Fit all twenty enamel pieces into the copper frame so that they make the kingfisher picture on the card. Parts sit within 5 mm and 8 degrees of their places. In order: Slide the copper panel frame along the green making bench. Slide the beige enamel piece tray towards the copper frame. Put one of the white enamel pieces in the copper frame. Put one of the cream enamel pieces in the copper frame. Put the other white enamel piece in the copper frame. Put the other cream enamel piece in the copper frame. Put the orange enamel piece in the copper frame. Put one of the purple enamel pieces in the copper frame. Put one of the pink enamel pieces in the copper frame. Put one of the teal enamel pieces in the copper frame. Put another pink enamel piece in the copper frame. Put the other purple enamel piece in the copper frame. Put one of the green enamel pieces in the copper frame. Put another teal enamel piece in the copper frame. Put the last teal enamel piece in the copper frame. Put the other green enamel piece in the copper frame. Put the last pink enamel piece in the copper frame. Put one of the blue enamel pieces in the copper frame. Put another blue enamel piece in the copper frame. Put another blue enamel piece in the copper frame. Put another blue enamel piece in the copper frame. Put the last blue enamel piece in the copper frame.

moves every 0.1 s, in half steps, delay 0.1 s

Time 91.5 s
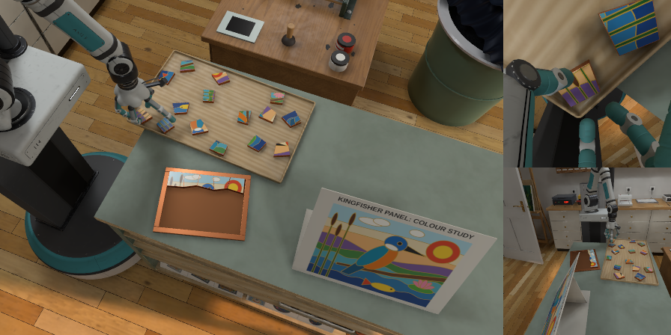C565 R416766426501600500439500421047t500465647i612464629m517523647r482525647l388464629e370614407

hold
R500498498500500500500
hold
hold
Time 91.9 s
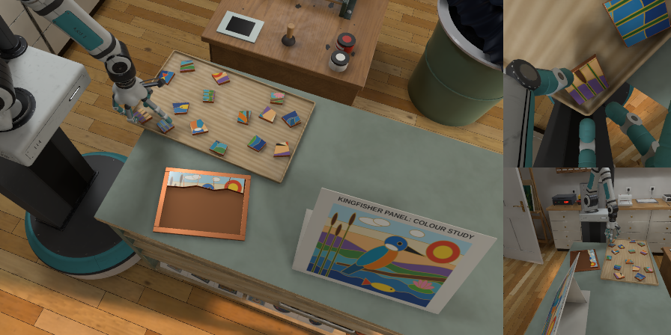C565 R415766427500600500435500424047t500465647i612464629m517523647r482525647l388464629e370614408

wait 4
R498500500
hold
hold
R500514498
R502526499
R502524499
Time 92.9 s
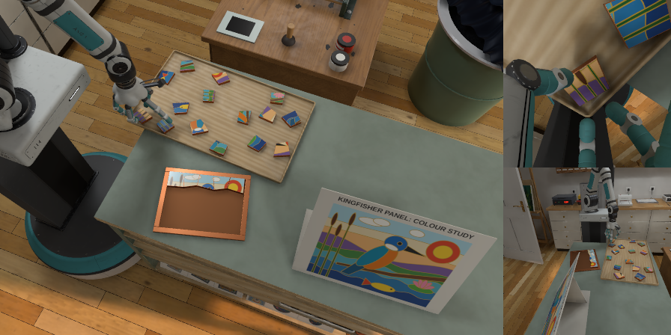C565 R415769427500600500435500424047t500465647i612464629m517523647r482525647l388464629e374615410

R500514498
R496506499
R496502499
Rm500502501
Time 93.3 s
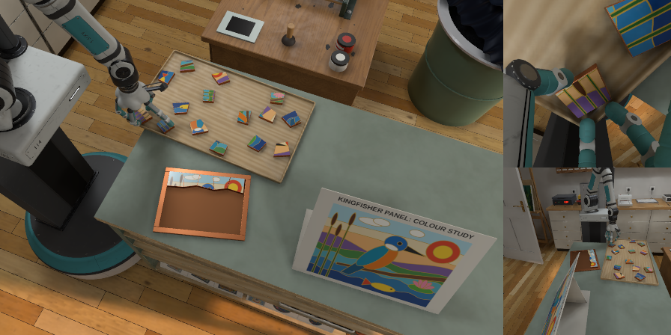C565 R415772427500600500435500424046t500465647i612464629m517522646r482525647l388464629e376616411

Rm500503501
Rt500510500r504495500
Rt500508502m496496501
Rt500509502r504494500
Rt500510500m495496501
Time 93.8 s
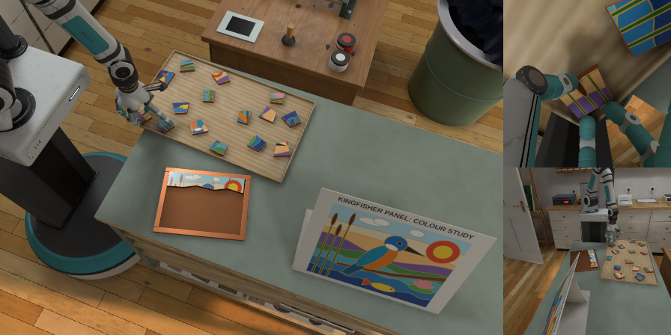C565 R415772427500600500435500424037t500472648i612464629m515521647r485521647l388464629e376616411

Rt500511499m495495500
Rt500514497m495493498r503495498
Rt500516494m496491496r504492497
Rt500518491m499492497r505489495
Rt500519489m502493497r504488495
